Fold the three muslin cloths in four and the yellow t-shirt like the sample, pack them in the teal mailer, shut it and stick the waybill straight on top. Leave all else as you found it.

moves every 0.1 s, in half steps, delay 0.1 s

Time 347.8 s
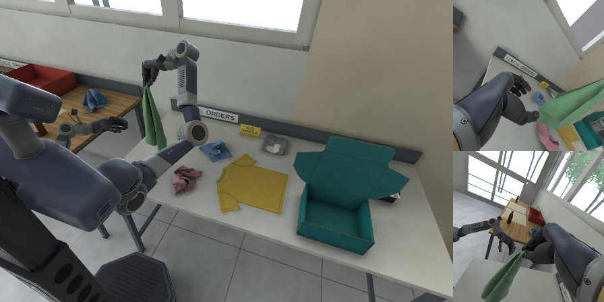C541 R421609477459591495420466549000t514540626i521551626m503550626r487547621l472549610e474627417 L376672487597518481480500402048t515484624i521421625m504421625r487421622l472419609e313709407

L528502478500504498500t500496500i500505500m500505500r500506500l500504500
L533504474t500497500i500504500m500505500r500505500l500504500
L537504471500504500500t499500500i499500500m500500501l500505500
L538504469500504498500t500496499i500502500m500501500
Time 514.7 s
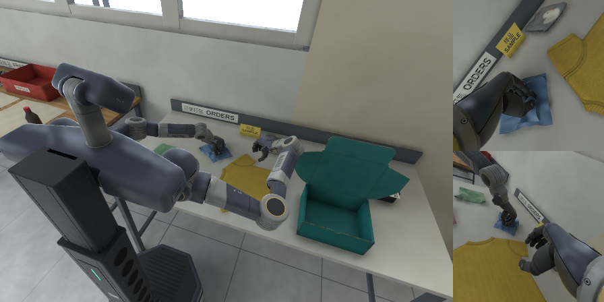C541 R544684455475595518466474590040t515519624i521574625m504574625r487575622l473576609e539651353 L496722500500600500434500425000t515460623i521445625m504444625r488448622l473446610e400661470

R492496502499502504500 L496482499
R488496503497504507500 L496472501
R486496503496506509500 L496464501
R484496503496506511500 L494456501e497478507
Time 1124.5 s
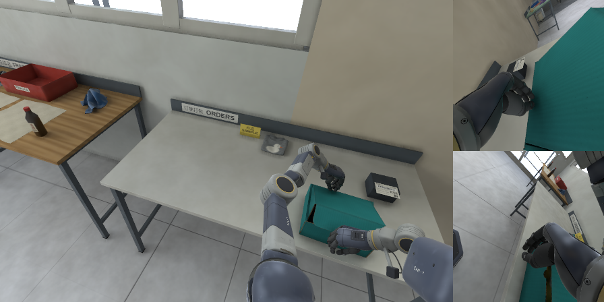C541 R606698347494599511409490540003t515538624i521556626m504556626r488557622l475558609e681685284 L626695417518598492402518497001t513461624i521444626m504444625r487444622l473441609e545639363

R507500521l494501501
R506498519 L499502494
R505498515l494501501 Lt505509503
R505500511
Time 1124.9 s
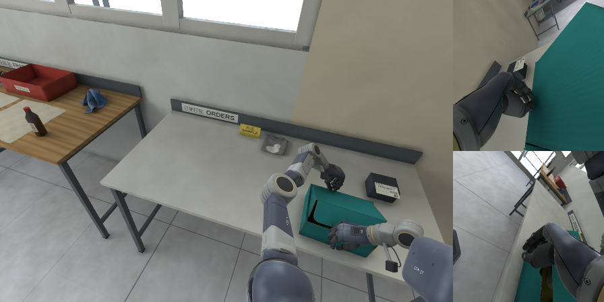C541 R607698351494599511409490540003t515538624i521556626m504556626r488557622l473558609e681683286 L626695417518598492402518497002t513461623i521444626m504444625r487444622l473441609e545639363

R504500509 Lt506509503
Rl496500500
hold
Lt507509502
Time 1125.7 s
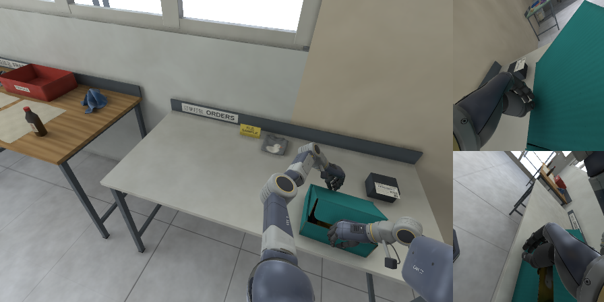C541 R608698353494599511409490540003t515538624i521556626m504556626r488557622l472557609e681683287 L626695417518598493402518496003t515462624i521444626m504444625r487444622l473441609e545639363

R504498509l496500500 L498504492t506509502
R505498513l497499500
R505498515 L496504493
R508498517 L496504493
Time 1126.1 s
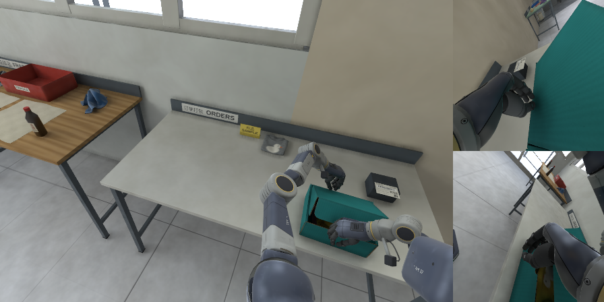C541 R608698355493599511409490540003t515538624i521556626m504556626r488557622l472557609e681683288 L626694417518598493402518497004t515463624i521444626m504444625r487444622l473441609e544639363

R508498519 Lt505508502
R508498519l496500500 L498504492
R508498517l495501501
R506498517 L498504492t504507502
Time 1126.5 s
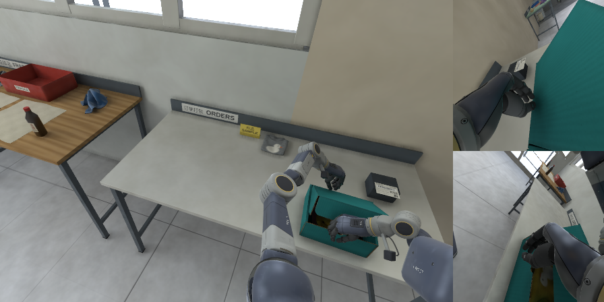C541 R610698358494599511409490540003t515538624i521556626m504556626r488557622l472556608e681682289 L626694417518598492402518497004t516464624i521444626m504444625r487444622l473441609e544638363

R506498517l495501501
R508498517l495501500 L496504493t504506502
R508498517l494501500
R506498517l494500500
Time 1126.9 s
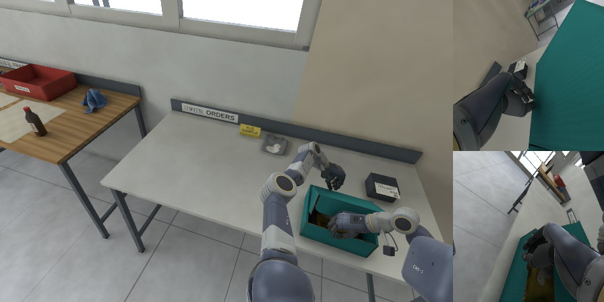C541 R611698362494599511409490540003t515538624i521556626m504556626r488557622l469557609e680680291 L626694417518598492402518497004t516463625i521444626m504444625r487444622l473441609e544638363

R505498515 L498504492t503506502
R505498513
R505498511l496499499
R504498509 Lt503506501
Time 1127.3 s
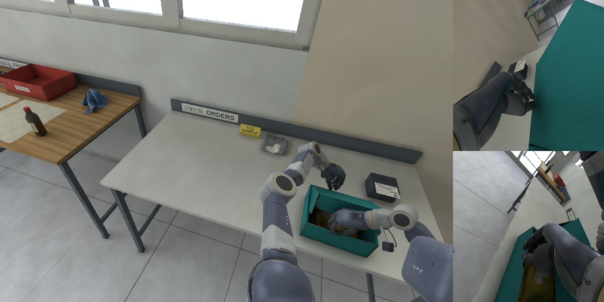C541 R612698365494599511409490540003t515538624i521556626m504556626r488557622l467557610e680680293 L626693417518598492402518497004t516463625i521444626m504444625r487444622l473441609e544638363

Rl497499499
Rl496499500
Lt503505501
Rl497498500
R502498500
R502498498l497497499
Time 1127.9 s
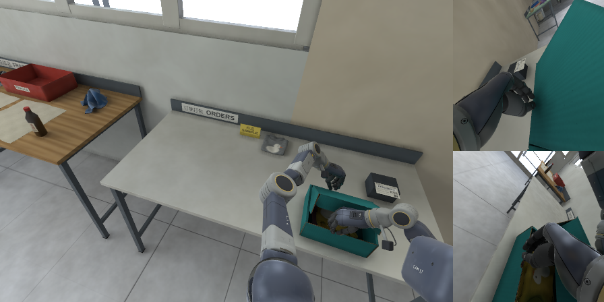C541 R612698366494599511409490540003t515538624i521556626m504556626r488557622l466556609e680680293 L626693417518598492402518497004t515463625i521444626m504444625r487444622l473441609e544638363

R501500496502502500500
R499500496504502499500 Lt502505501
R499500494506502499500
R498502492508502498500
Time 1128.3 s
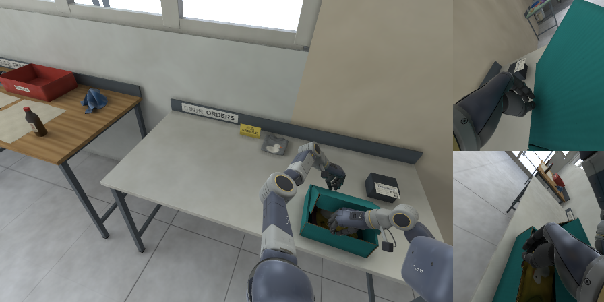C541 R612699365494599513409490540003t515538624i521556626m504556626r488557622l467555609e680680292 L626693417518598492402518497004t515463625i521444626m504444625r487444622l473441609e544638363

R498502490507502496500e506502490 Lt503504501
R495502489507500496500l496498500
R495502489507500496500
R495502489507502496500l496497500
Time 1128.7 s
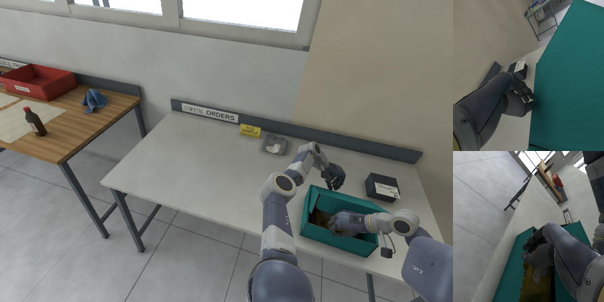C541 R611699363497598519409489540003t515538624i521556626m504556626r488557622l467555609e681682289 L626694417518598492402518497003t515463625i521444626m504444625r487444622l473441609e544638363

R496504491507502496500
R496504491506500499500l497497499
R498502490506500499500
R498500492 Lt502503500
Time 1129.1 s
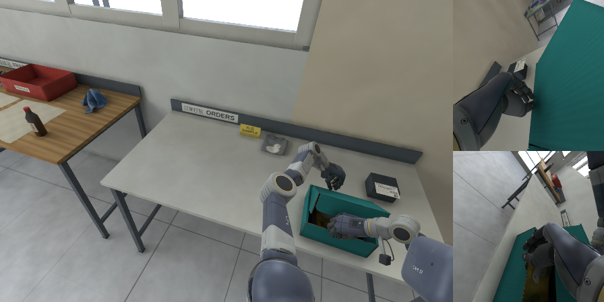C541 R611700362499597524409489540003t515538624i521556626m504556626r488557622l467554609e681684287 L626694417518598492402518497003t515463625i521444626m504444625r487444622l473441609e544638363

R497500497502502498500
hold
R500500498502500500500l496499499
hold
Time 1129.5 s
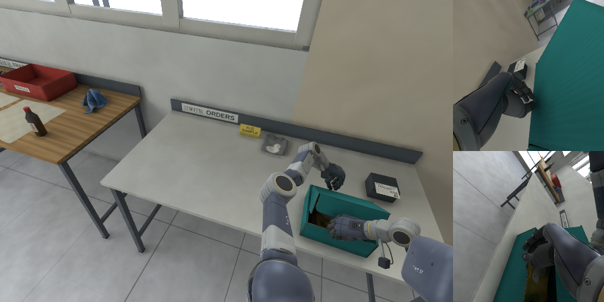C541 R611700361501597526409490541003t515538624i521556626m504556626r488557622l467554609e681684286 L626694417518598492402518497004t515463624i521444626m504444625r487444622l473441609e544638363

hold
Rl496499500 L499498494t503502501
L499490494
L501482494
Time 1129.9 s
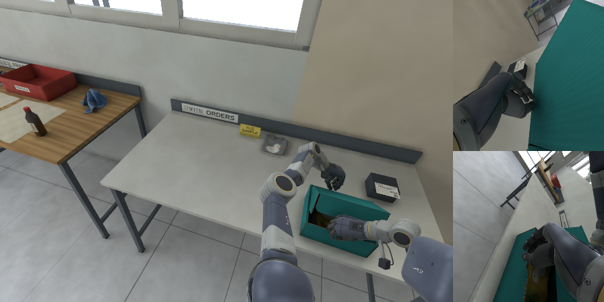C541 R611700361501596527409489541003t515538624i521556626m504556626r488557622l467554608e681684286 L626693417518598492402517497004t515463624i521444626m504444625r487444622l473441609e544638363

L501476494t502500501
L500472490t499499500
L499472486t498498500
L497474478
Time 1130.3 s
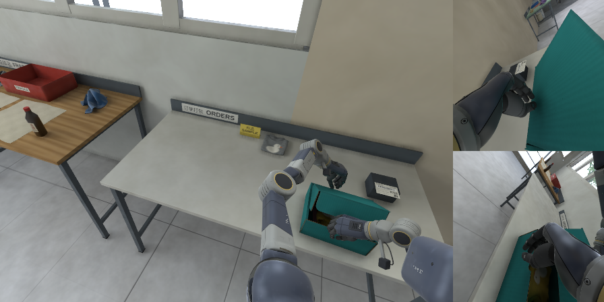C541 R611700361501596527409489541003t515538624i521556626m504556626r488557622l466555609e681684286 L626689416518598492402517497005t517464625i521444626m504444625r487444622l473441609e543635363

Rl497498500 L496476470
L493480467
L493488467
L492498471
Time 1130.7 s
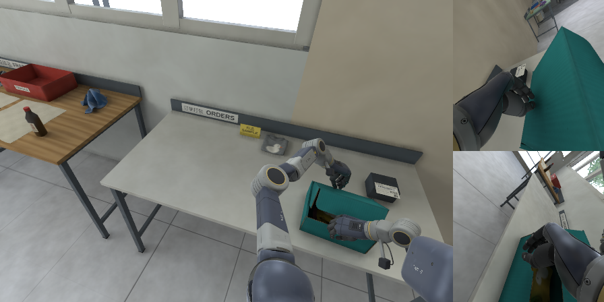C541 R611700361501596527409489541003t515538624i521556626m504556626r488557622l466555609e681684286 L625684410518598492402517497002t514462624i521444626m504444625r487444622l473441609e534629364

L493508477
L494514483
L497518484t505504501
L497516488t506506502
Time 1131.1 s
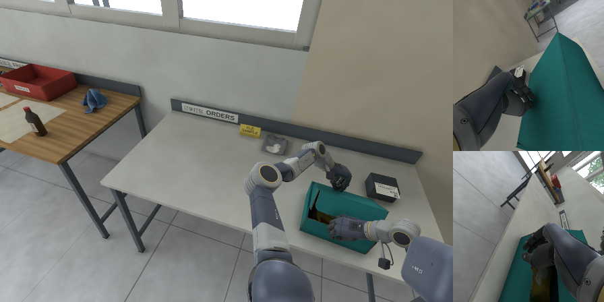C541 R611700361501596527409489540003t515538624i521556626m504556626r488557622l468554609e681684286 L624684407518598493402518497000t511458623i521444626m504444625r487444622l473441609e530628364

R500498498 L498512490t507506502
L498506492t506506502
L498508490t506506502
L495510489e500500500
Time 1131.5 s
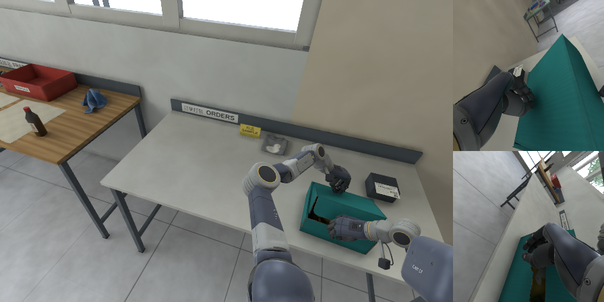C541 R611700361501596526409489541003t515538624i521556626m504556626r488557622l469554609e681684286 L624686406518598493402518497001t514460624i521444626m504444625r487444622l473441609e530628364

L495512489t506507502
R500496498500500500500l494500500 L497514488t506508502
L497516488t506509502
R498496498 L497518486t506510503
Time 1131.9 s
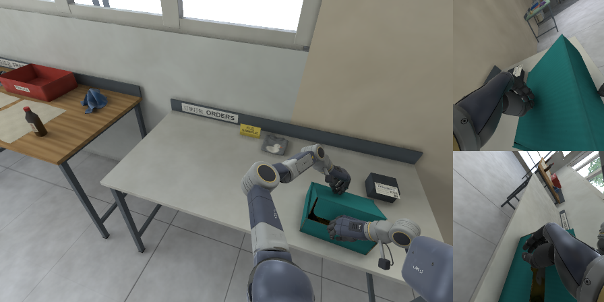C541 R611700361501597526409490541003t515538624i521556626m504556626r488557622l470554609e681684286 L624686405518598493402518496000t514459623i521444626m504444625r487444622l473441609e529627364

Rl494501500 L497518486t506511503
L497518486t506512504
Rl493502501 L499518488t507513504
R500494500l493503501 Lt507515504
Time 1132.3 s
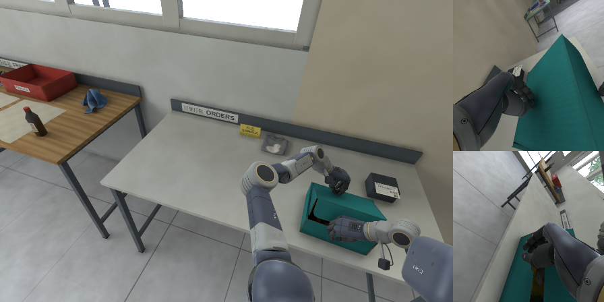C541 R610701360501597525409490541003t515538624i521556626m504556626r488557622l472553608e681684286 L623686404518598493402518496000t514458623i521444626m504444625r487444622l473441609e528627363

Rl493504501
L497520488t507516504
Rl492505501 Lt508517504
Rl492505501 Lt508517504
Rl492505501 Lt508518504
Rl492505501 L498520490t508518504
